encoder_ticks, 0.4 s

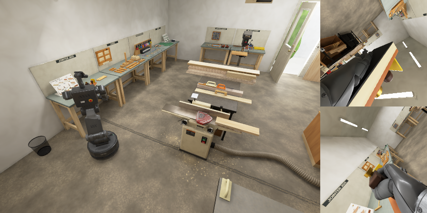R joints 34 4 -64 109 119 84 -24, 496 32 1161, 88 44 15, 44 -90 7, 0, tips 17 48 116, 21 53 124, 5 36 119, -11 42 119, -27 55 108. L joints 58 18 -86 60 -138 -49 25, 581 -48 1098, 19 -42 88, -36 81 47, 28, tips 51 -105 74, 27 -143 97, 4 -153 102, -18 -145 98, -40 -122 85. Torso joints 375. Base. Camera -1986 -403 2289, 76 -27 -59, -34 -94 -1
2439,2096,1322,3283,3398,3000,1780,0,17,48,116,21,53,124,5,36,119,-11,42,119,-27,55,108,2709,2247,1066,2733,475,1488,2330,28,51,-105,74,27,-143,97,4,-153,102,-18,-145,98,-40,-122,85,375,0,0,2048

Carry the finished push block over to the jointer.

2440,2095,1324,3288,3407,3001,1769,0,22,79,97,19,25,109,5,34,117,-11,41,118,-27,54,108,2712,2251,1067,2743,476,1498,2326,29,53,-104,75,26,-144,97,4,-153,102,-18,-145,98,-39,-122,86,375,-3,-14,2040
